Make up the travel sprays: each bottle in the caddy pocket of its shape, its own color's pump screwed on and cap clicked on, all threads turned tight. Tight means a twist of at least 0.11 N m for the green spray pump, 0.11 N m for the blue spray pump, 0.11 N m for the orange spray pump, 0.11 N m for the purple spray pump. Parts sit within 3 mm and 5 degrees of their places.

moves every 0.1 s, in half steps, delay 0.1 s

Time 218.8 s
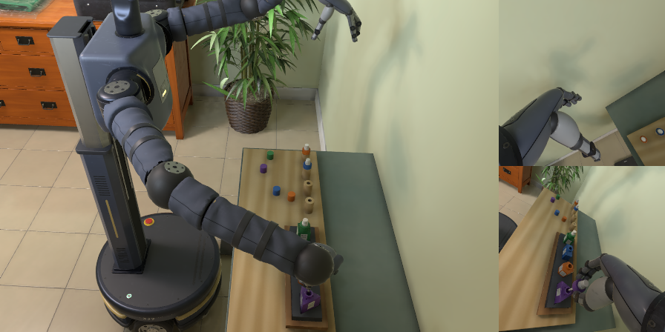C541 R538705387501600500542500591020t514530624i523565625m506565625r490543555l478542551e463645400 L565632544500600500400500503096t515512623i521394624m504394625r487393622l472396602e507631600

R502518500502500498500
R500526500
R500534500t501507498i500497499
R500534500
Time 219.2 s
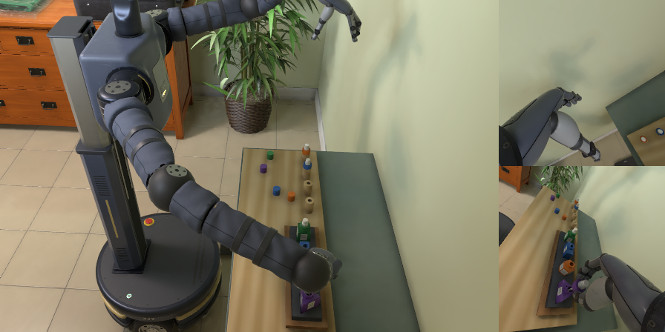C541 R538710387502600501542498591020t514530624i523565625m506565625r490543555l478542551e465648401 L565632544500600500400500503096t515512623i521394624m504394625r487393622l472396602e507631600

R500528500e503520503
R500518500t500508498i499496499e504518501
R500514500t500509498m500495498e500516502
R500512500i499495499
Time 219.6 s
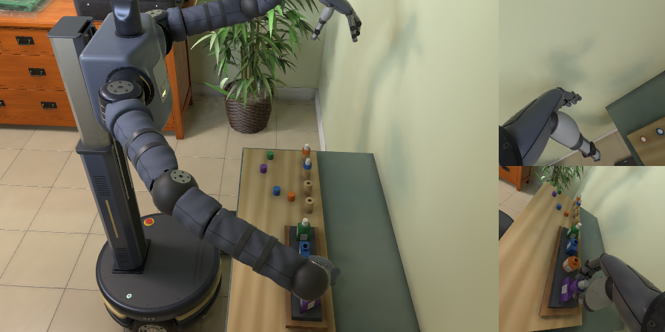C541 R538716387502600501543498590020t514530624i524565625m506565625r490543555l478542551e465652401 L565632544500600500400500503096t515512623i521394624m504394625r487393622l472396602e507632600

R498510500t501510498m500494498
hold
R500502500500502500500
R500502500500516500500t501509498i499496499m500495499
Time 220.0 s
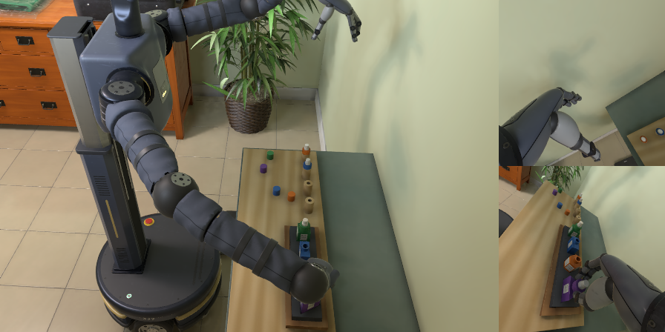C541 R538718387502600501543498590020t514530624i524565625m506565625r490543555l478542551e465653401 L565632544500600500400500503096t515512623i521394624m504394625r487393622l472396602e507632600

R500502500500532500500
R498502500500554500500
R498502500500572500500
R498502500500580500500
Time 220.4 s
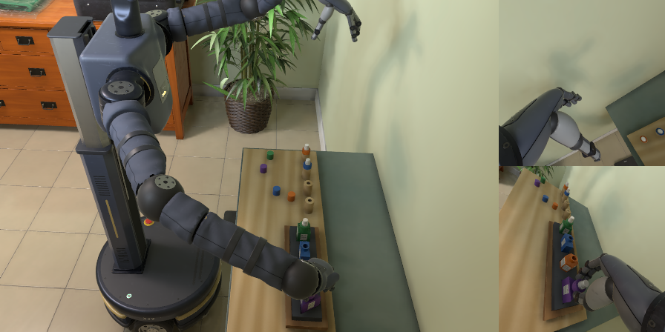C541 R538718387502600500568499573020t514530624i523565625m506565625r490543555l478542551e451650395 L565632544500600500400500503096t515512623i521394624m504394625r487393622l472396602e507632600

R498504500500580500500e428482479
R498504500500572498500t501508498
R498502500502564498500m500496498
R498502500502558500500t501507498i500497499
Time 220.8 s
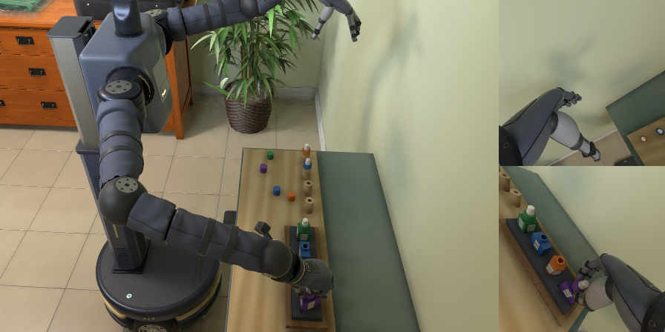C541 R538718387502600499597498525020t514529624i523565625m506565625r490543555l478542551e439647391 L565632544500600500400500503096t515512623i521394624m504394625r487393622l472396602e507631600

R500504502500558500500
R500504502500558500500t501509498i499496499m500495499
R500502502500558500500t501511497i499495499m500494498
R500502502500564500500t502514496i499494498m500492497e513492501
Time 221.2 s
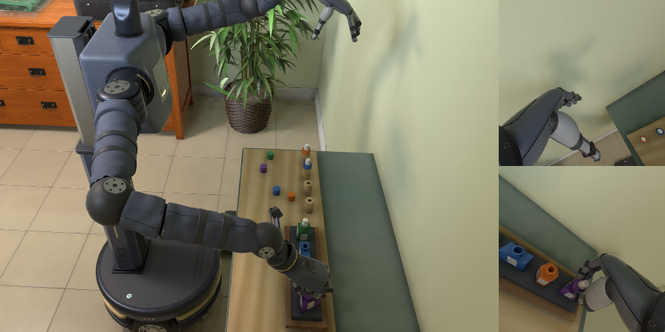C541 R538718387502600499598498481020t514530624i524565625m506565625r490543555l478542551e437647391 L565632544500600500400500503096t515512623i521394624m504394625r487393622l472396602e507631600

R500502500500568500500t502513496m500492497
R502502500500574500500t502512497
R502502500500582500500e554494511 Le498502500
R502502500500584500500t502513496
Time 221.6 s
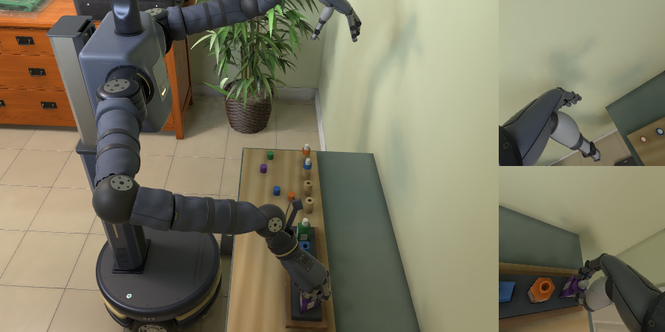C541 R538718388502600498575497434020t514530624i524564625m506565625r490543555l478542551e444645393 L565632544500600500400500503096t515512623i521394624m504394625r487393622l472396602e507631601

R502502500500584500500
R502502500500584502500
R502502500500584502500t503514496e579494534
R502502500500584502500t503515496i499493498
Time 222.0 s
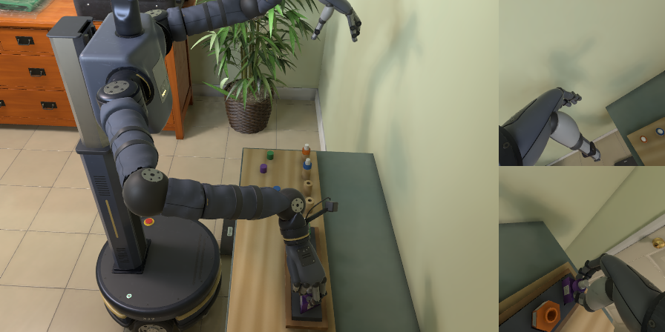C541 R538718388501600497521497402020t514530624i524564625m506565625r490543555l478542551e460645398 L565632544500600500400500503096t515512623i521394624m504394625r487393622l472396602e507631600

R502502500500586500500m500492497
R500502502502586500500
R500502500502584502500e566512547
R502502500502584502500
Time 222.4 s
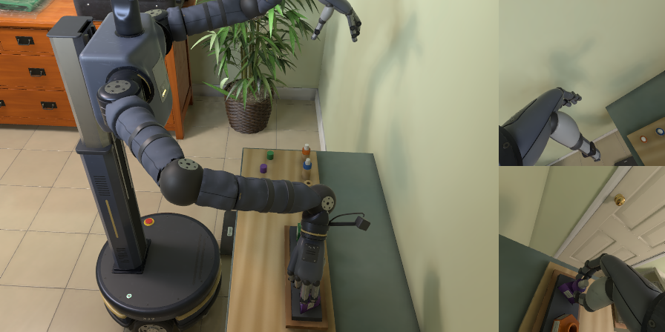C541 R539718387499600498458498409019t514530624i524564624m507565625r490543555l478542551e475647407 L565632544500600500400500503096t515512623i521394624m504394625r487393622l472396602e507631601

R502502500500582500500
R500502500500570500500
R500502500500554500500t503512497i499495499m499493498
R500502500500536500500t501506499i499498500m500497499
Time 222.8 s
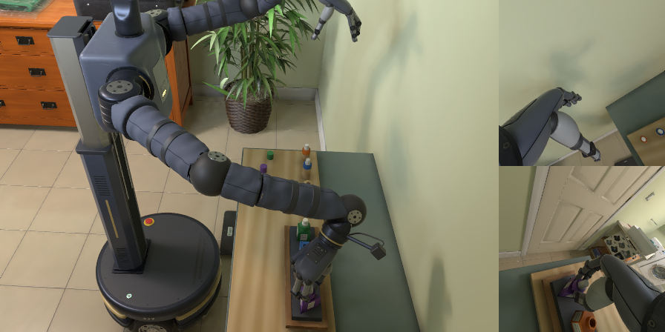C541 R539718387498600499416498446019t514530624i524564625m507565625r490543555l478542551e486652419 L565632544500600500400500503096t515512623i521394624m504394625r487393622l472396602e507631601

R500500500500518500500t500499500i500501500m500501500
Rt499498500i500501500m500502500
Rt500497500i500503500m500503500
Rt500496500i500504500m500504500
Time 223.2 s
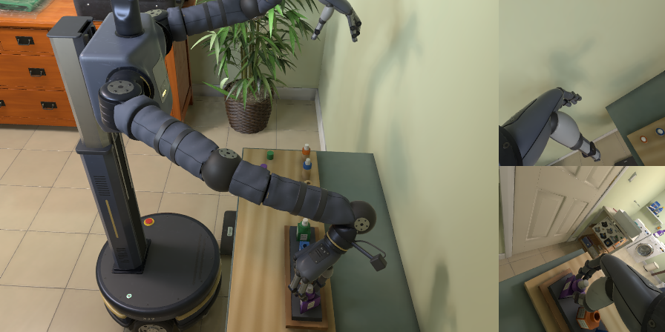C541 R539718387498600499410498457023t514528624i524566625m506567625r490543555l478542551e488654421 L565632544500600500400500503096t515512623i521394624m504394625r487393622l472396602e507631600

hold
R500500500t500497500i500501500r500498502l500499502
R500498500502488500500t501498500i500501500m500501500r500499503l500499503
R500496498503472497500r500498507l501498506
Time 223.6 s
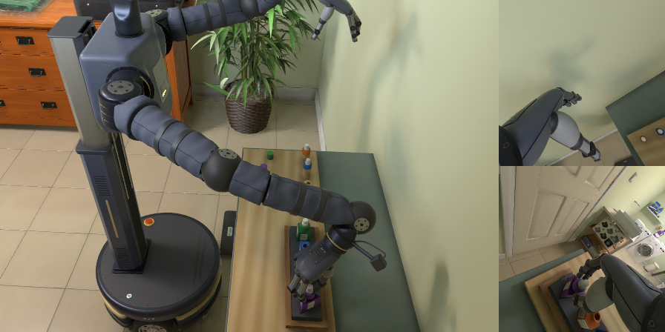C541 R539718387498600499410498456031t514524624i524569625m507570625r490542557l478541552e487653420 L565632544500600500400500503096t515512623i521394624m504394625r487393622l472396602e507631600

R498494498501450496500l500499504e454472447
R498496498500428498500i500501500
R498498500500416500500r500500502l500500502
R500500502502414500500r500500502e438476450 Le500498500
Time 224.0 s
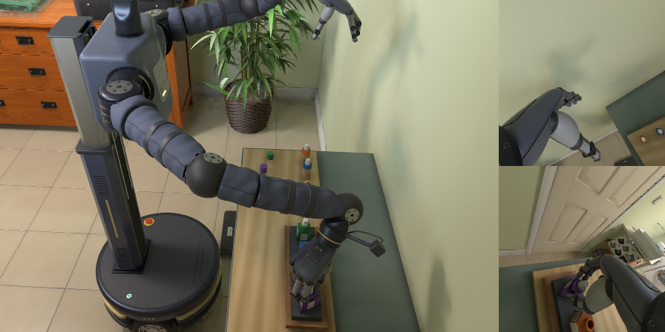C541 R539718387500600500438499422032t515523624i524570625m507571625r490540563l478540556e476648408 L565632544500600500400500503096t515512623i521394624m504394625r487393622l472396602e507631601

R500500502502414500500r500500502
R498500500500414500500r500500502l500500501
R498498500500414500500
R498500500500414500500r500500501e427492467
